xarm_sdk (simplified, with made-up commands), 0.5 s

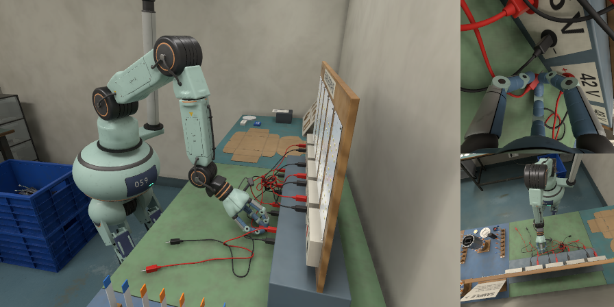R 569 54 18, 75 21 -62, 53 -76 38, 8, tips 0 -13 146, 8 5 145, -10 9 145. Base. Camera 860 -543 556, -52 75 -40, 82 57 -1
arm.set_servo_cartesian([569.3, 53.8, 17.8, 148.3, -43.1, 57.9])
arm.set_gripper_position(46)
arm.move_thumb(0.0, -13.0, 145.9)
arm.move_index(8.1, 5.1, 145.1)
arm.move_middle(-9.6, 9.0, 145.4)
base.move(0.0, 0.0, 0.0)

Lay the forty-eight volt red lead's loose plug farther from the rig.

arm.set_servo_cartesian([564.6, 51.4, 35.5, 148.3, -43.0, 57.9])
arm.set_gripper_position(0)
arm.move_thumb(0.0, -2.9, 140.8)
arm.move_index(-1.8, -1.7, 138.3)
arm.move_middle(1.4, -0.9, 138.4)
